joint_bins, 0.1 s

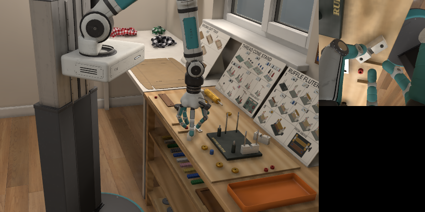R joints -24 43 126 0 10 -157, 412 155 72, 0 0 -100, -100 -1 0, 40, tips 0 -28 147, 113 -37 129, 16 23 146, -16 23 147, -113 -37 129. Torso joints 767. Base. Camera 838 -1254 792, -35 85 -40, 92 39 3

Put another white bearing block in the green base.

128 128 128 126 128 130 65 128 128 128 128 128 128 128 128 128 128 128 128 128 128 128 128 128 128 128
